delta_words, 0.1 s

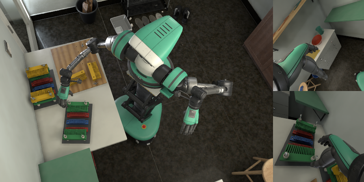R -367 1597 631, 9 99 -8, -32 -5 -95, 82, tips 15 -1 125, 21 95 126, 4 95 125, -13 96 122, -28 97 106. L 356 1284 392, -1 100 0, 19 1 98, 96, tips 15 12 123, 21 -106 124, 4 -106 125, -13 -107 122, -28 -104 102. Base. Camera 1766, 6 91 41, 100 -7 0

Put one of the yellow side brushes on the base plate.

R right 2 up 2 away 58 ccw 11 tipleft 1 close 1t500500500i500500500m500500500r500500500l500500500 L right 0 B500500500
